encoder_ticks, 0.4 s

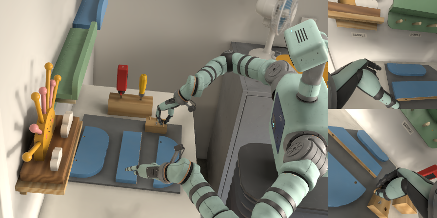R joints 48 64 -50 124 66 -92 96, 468 -213 88, 0 0 -100, 100 0 0, 0, tips 13 34 104, 20 49 105, 5 44 105. L joints 46 64 -50 119 44 -50 126, 522 137 144, 23 -73 -64, -95 -30 0, 61, tips 13 11 103, 13 -89 104, 5 -36 62. Torso joints 284. Base. Camera 482 1256 1174, 0 -82 -57, -99 -7 11
2589,2771,1482,3457,2797,999,3135,0,13,34,104,20,49,105,5,44,105,2573,2782,1478,3401,2545,1483,3483,61,13,11,103,13,-89,104,5,-36,62,284,0,0,2048

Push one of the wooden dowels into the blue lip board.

2682,2566,1404,3406,2806,814,3297,0,13,37,103,19,47,105,5,44,105,2573,2783,1479,3402,2545,1484,3484,61,12,11,103,14,-90,104,5,-37,62,284,0,0,2048
